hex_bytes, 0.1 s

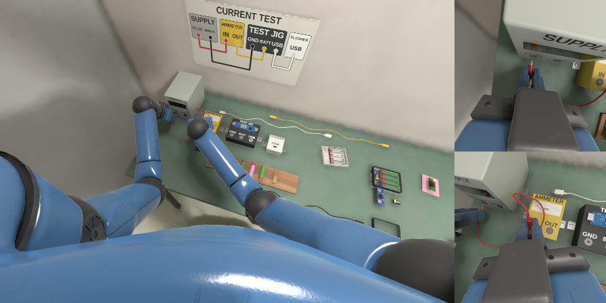R -112 691 524, -7 71 70, 99 0 10, 11. L -267 730 577, 16 87 46, 95 0 -32, 11. Base. Camera 782, 0 88 47, 100 0 0

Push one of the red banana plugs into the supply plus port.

800800800800800800FFF82080180E800800800FFF800800800
